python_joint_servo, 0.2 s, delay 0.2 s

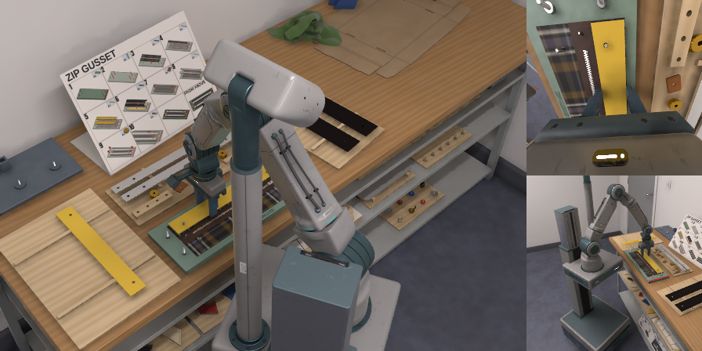R joints -78 30 -17 119 15 32 79, 252 390 37, 0 1 -100, 48 88 1, 43. Torso joints 472. Base. Camera -816 -141 1379, 65 23 -72, 34 -94 0
arm.servo_j([-1.355, 0.516, -0.289, 2.086, 0.265, 0.564, 1.377])
arm.gripper.move(0.043)
torso.move(0.472)
base.move(0.000, 0.000, 0.000)

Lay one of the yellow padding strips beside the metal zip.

arm.servo_j([-1.351, 0.526, -0.285, 2.085, 0.269, 0.554, 1.374])
arm.gripper.move(0.037)
